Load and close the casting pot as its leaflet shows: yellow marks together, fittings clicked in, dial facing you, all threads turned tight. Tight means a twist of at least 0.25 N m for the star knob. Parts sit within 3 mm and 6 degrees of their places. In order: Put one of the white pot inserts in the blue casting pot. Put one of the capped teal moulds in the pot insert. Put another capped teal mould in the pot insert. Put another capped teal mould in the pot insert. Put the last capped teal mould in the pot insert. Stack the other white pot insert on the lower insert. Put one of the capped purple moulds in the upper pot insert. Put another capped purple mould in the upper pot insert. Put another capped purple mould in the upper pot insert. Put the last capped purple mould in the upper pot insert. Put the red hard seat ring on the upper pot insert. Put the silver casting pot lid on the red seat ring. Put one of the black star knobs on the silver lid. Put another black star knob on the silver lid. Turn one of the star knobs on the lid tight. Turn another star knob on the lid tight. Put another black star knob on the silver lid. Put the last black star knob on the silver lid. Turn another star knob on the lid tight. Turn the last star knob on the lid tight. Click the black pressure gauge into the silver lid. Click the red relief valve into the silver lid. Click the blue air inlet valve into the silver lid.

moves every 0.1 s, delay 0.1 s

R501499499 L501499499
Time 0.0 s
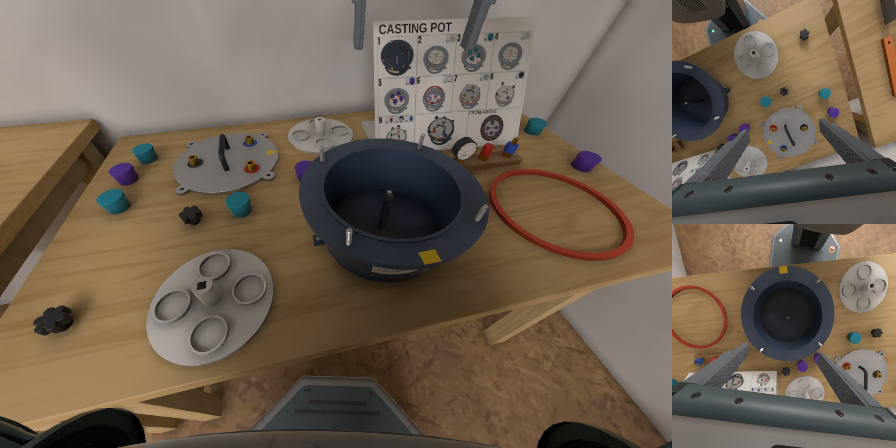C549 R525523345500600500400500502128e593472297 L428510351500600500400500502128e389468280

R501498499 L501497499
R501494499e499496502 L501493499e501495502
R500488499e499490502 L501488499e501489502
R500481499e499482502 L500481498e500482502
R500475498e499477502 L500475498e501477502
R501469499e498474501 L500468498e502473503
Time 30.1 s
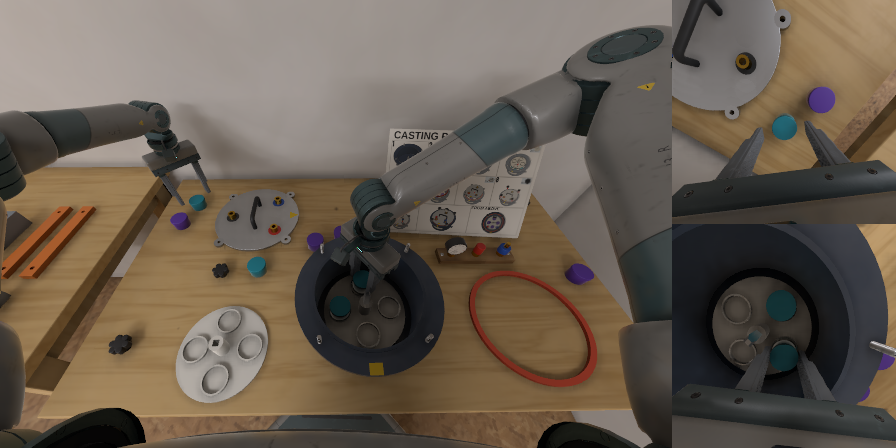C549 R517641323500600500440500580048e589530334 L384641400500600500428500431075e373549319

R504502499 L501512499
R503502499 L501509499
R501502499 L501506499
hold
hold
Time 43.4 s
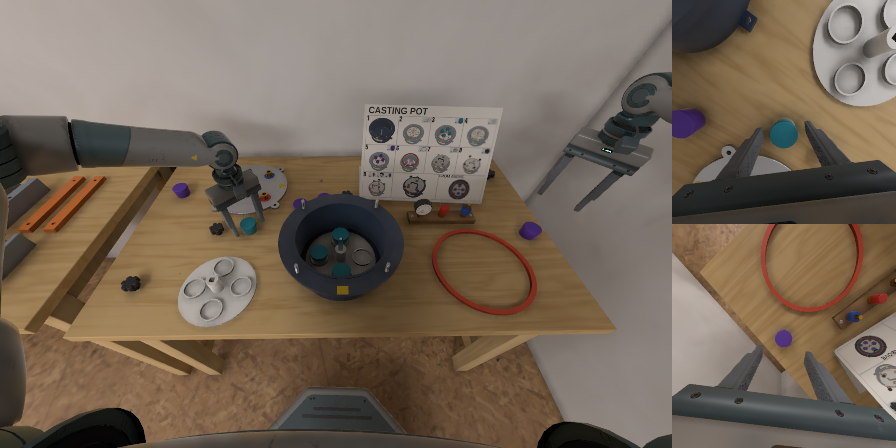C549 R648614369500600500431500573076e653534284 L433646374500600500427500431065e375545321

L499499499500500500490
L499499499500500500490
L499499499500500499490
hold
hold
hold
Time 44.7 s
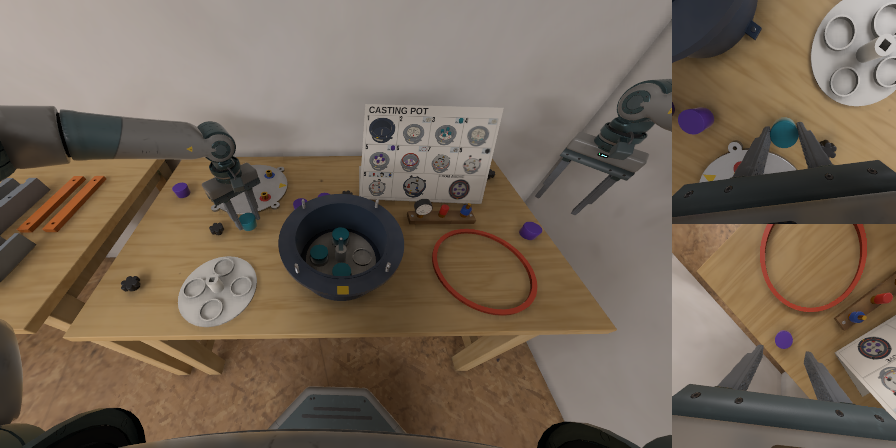C549 R649618369500600500431500573076e653536284 L435638373501600500428500431047e375540320

R500540498 L550433482
R500536498 L555436480
R499529498e496510508 L558439478e535462513
R499518499 L563445477500500500500
L568454475
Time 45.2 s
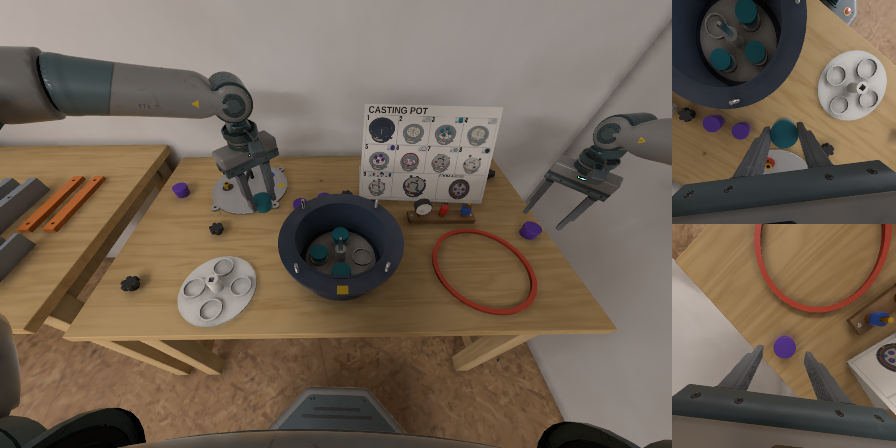C549 R649634368500600500431500573076e653542286 L454612367500600500428500431047e383525323

L573470474
L577486473e562485523
L579500472e566491523
L580508471e570496522
L580513471e573503521
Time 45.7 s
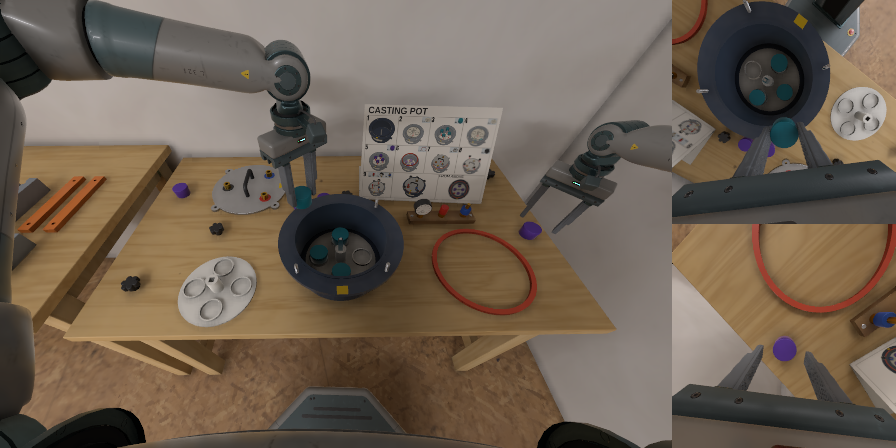C549 R649637369500600500431500573076e652543287 L483601357499600500428500431047e405515331

L578518472e574507518
L571530475
L559544479
L538561485
L519571492
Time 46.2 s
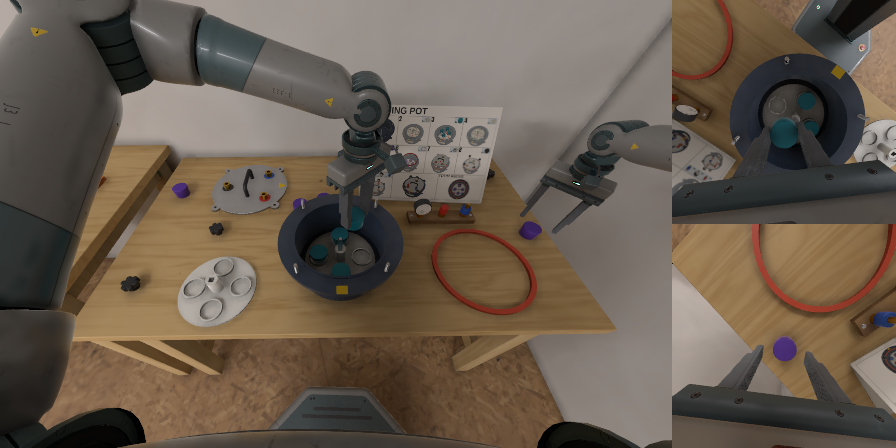C549 R648636369500600500431500573076e652542287 L513610347499600500428499431047e432518338

L505568496e515544511
L499557499e509537508
L498536499e507522504
L499518499
hold
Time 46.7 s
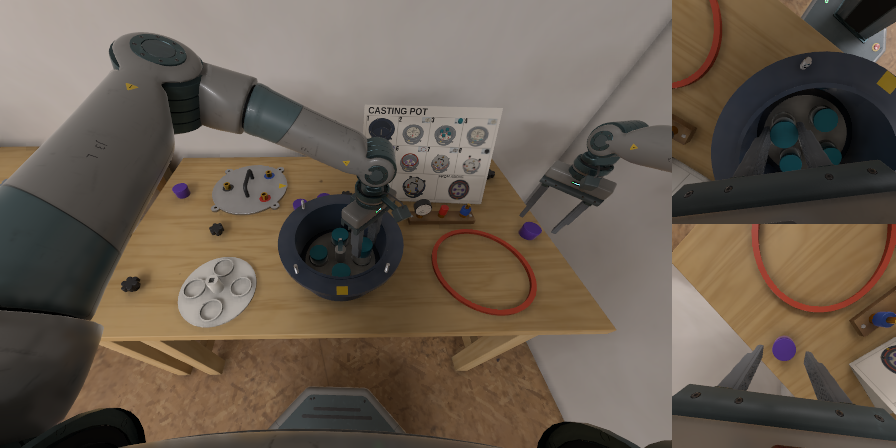C549 R648637369500600500431500573076e652543287 L519635344500600500428500431047e440533342

hold
hold
L499506500
L499512500
L499516500
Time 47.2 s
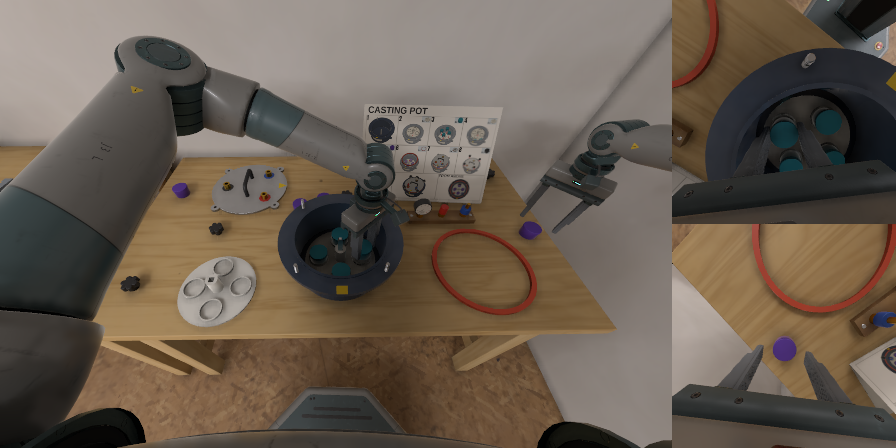C549 R648636369500600500431500573076e652542287 L519637345500600500428500431047e441534342

L499515499500500500511
L499510499
hold
hold
hold
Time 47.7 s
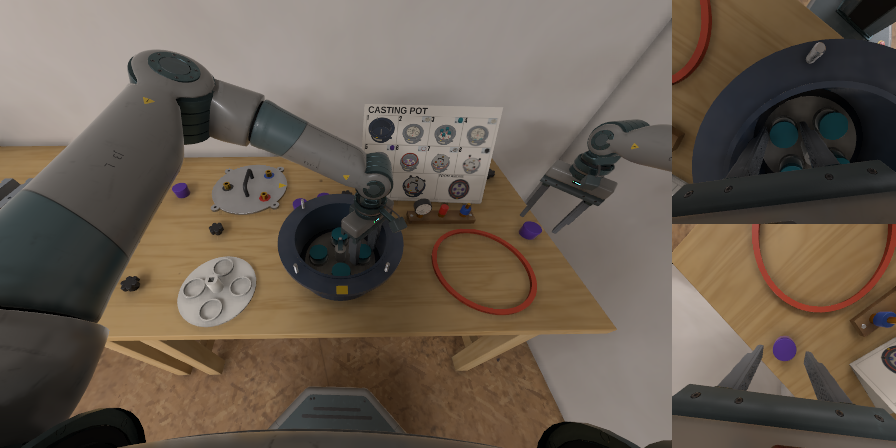C549 R648636369500600500431500573076e652542287 L518642345500600500428500431058e442538342

hold
L499482499
L499464499
L499441500
L496430498
L483430495e477455489
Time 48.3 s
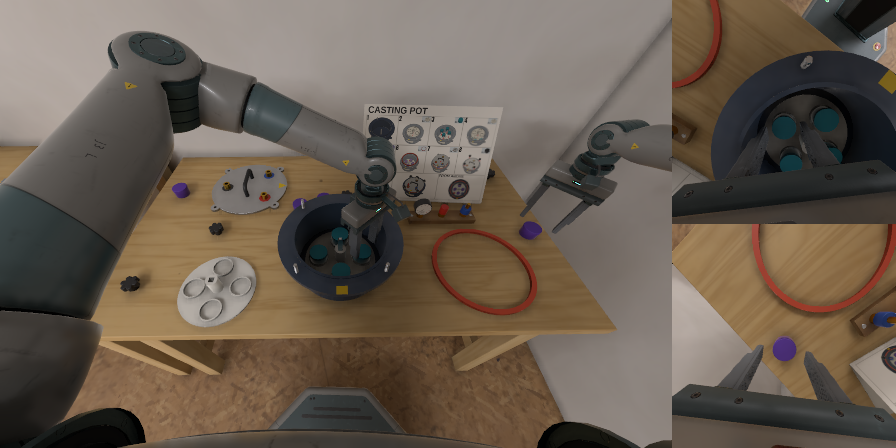C549 R648636368500600500431500573076e652542287 L518631345500600500428500431058e440532341

L466439491
L445457487
L431474484
L422488482
L419495481e426496479
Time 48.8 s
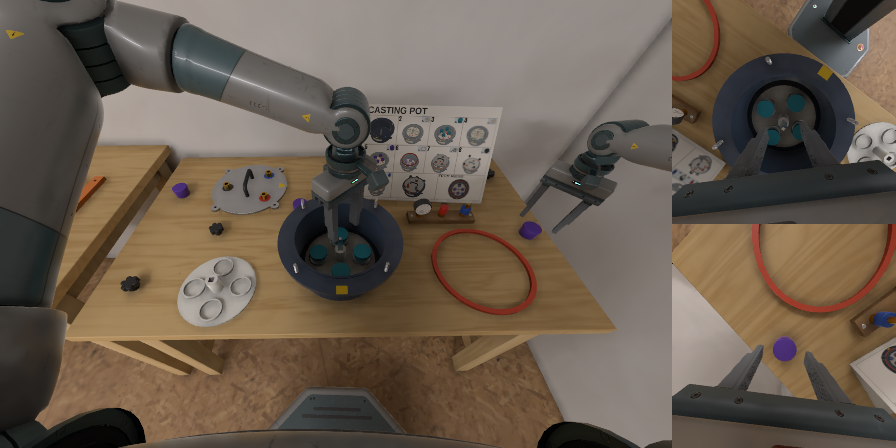C549 R648636369500600500431500573076e652542287 L502611341501600501427501431058e423517336

L419499481e424497474
L419500481
L419502481
L418504480
L419508481e426515456
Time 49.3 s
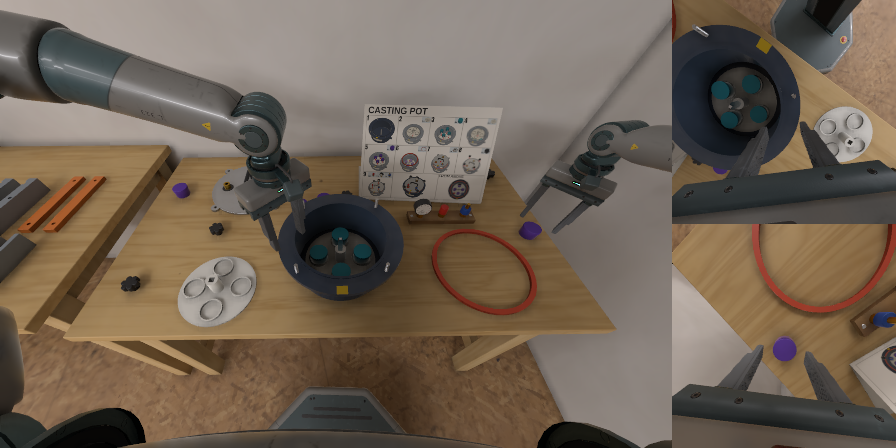C549 R648637369500600500431500573076e652543287 L470611334501600500427501431058e392516326

L419513480e429518451
L421519481e433523448
L423524481e437528445
L428532483e445533447
L435538484
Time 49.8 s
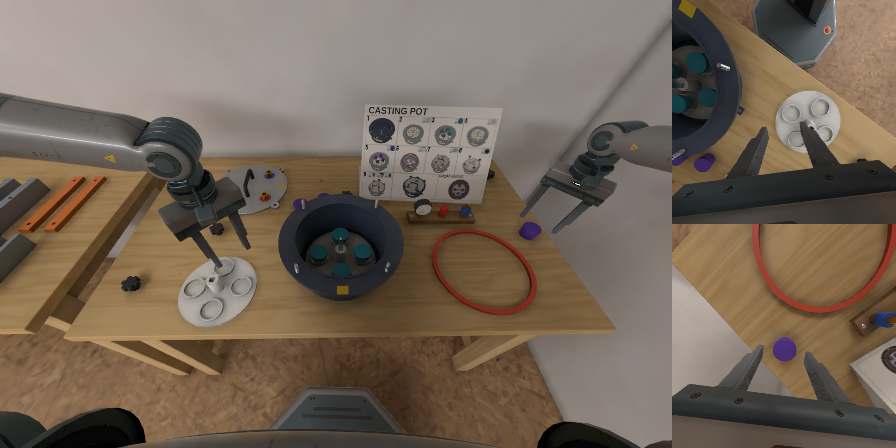C549 R649637369500600500431500573076e652543287 L439618328501600500427501431058e363524306

L451541488
L469538492
L485526496
L494514498
hold
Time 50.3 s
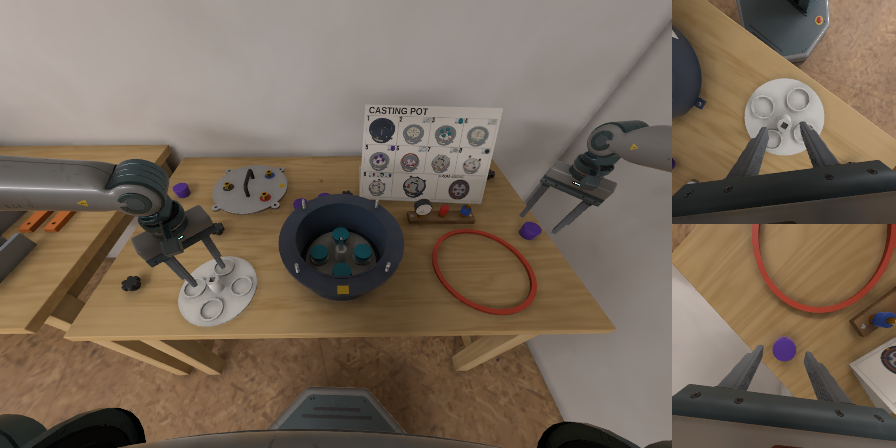C549 R649636369500600500431500573076e653543287 L423632324501600500428500431058e350537291

hold
hold
L500513499
L500526499
L500535499e503525509
L500534499e502529507
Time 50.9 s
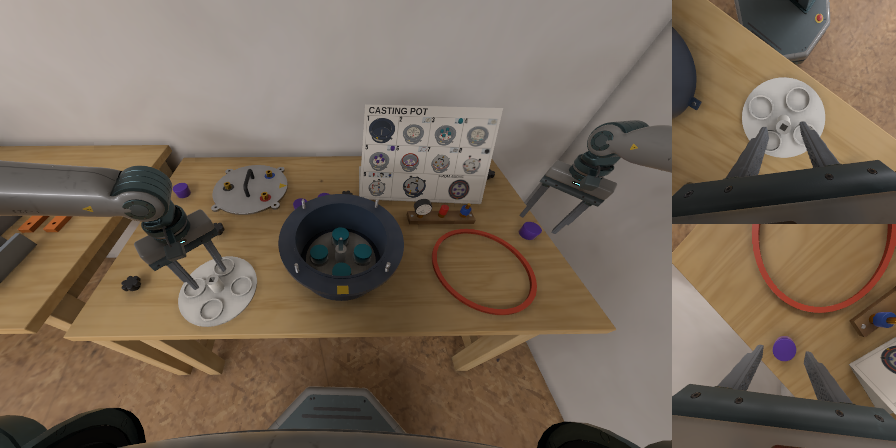C549 R649636369500600500431500573076e652543287 L423636324500600500427500431058e350539292

L499523499e499523502
L499513499
hold
L500500499501501500460
L500499499500501500460
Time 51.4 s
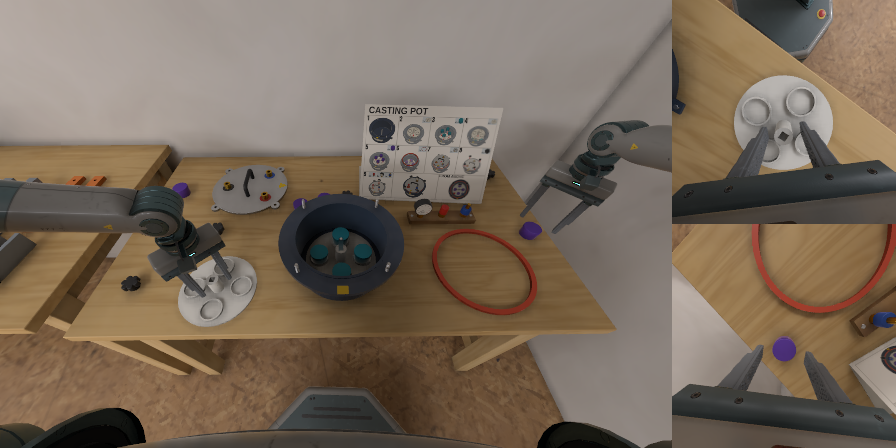C549 R649636369500600500431500573076e653543287 L423645324500600500428500431058e350546294

L500499499500500500460
L500499499500500500490
L500499499500500500490
L500499499500500500490
hold
hold
L499499499
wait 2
L501484499
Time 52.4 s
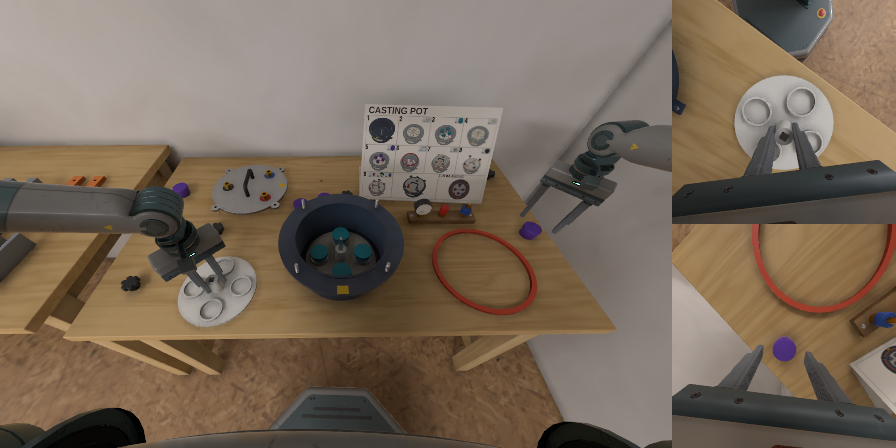C549 R649636369500600500431500573076e652543287 L423645324500600500427500431029e350546294

L504467500
L512446503
L521432505e510466510
L530425507500501500500e518458518
L536424509e525454524
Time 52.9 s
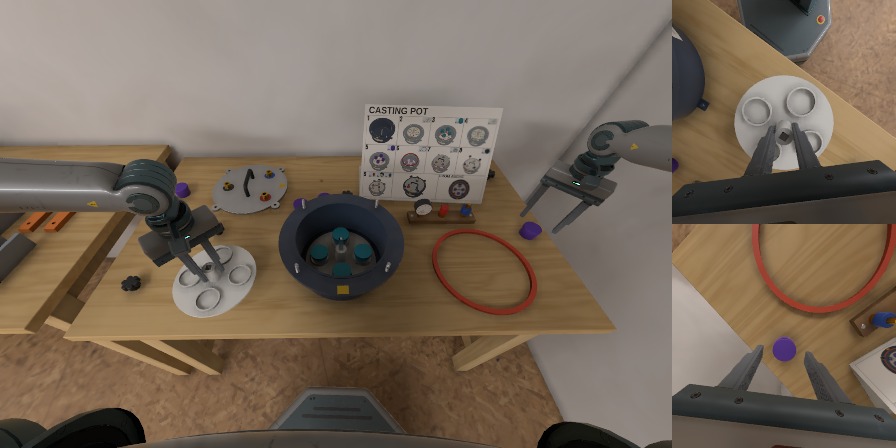C549 R649636369500600500431500573076e653543287 L427629325500600500427500431029e350541294

L544428511e532454530
L551435513500501500500e542455536
L562449515e553459544
L571464517e563466550
L578479519e572474553
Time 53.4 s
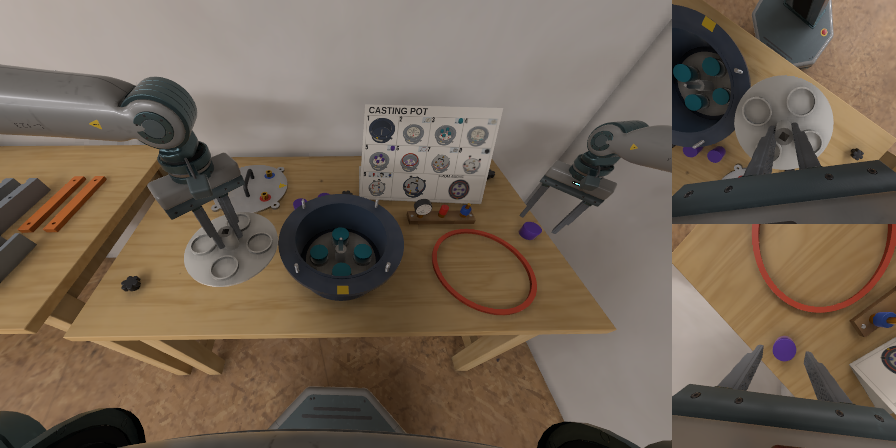C549 R649636369500600500431500573076e652543287 L447603330500600500426500432029e364522305

L581489520500501499500e575482551
L582495520e579488547
L582498521e580493542
L582502521501501499500e581499538
L580507520e579505533
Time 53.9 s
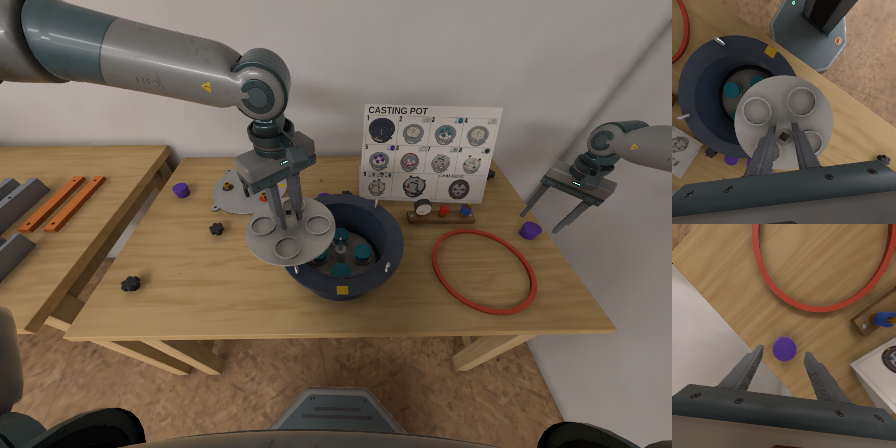C549 R649637369500600500431500573076e652543287 L479599338499600499426499433029e394514325

L569521517e571516529
L555533514e556522523
L533538509e536525517
L516534505e520522511
L504525501
